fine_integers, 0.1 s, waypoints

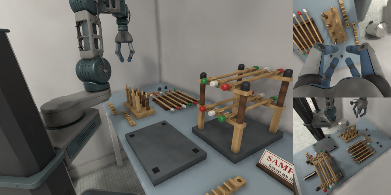R 499 -155 325, -4 5 -100, 50 86 2, 38, tips 0 -29 158, 28 0 157, 0 28 157, -28 0 157. Base. Camera -411 -436 431, 91 17 -37, 15 -98 -10
49906,-15520,32454,-8057,-29848,-530,3808,0,-2866,15758,2840,0,15726,0,2842,15727,-2842,0,15727,0,0,0

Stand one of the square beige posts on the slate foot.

51918,-12077,28906,-14714,-26556,-295,3783,0,-2884,15764,2877,0,15739,0,2878,15739,-2878,0,15739,-41,0,3
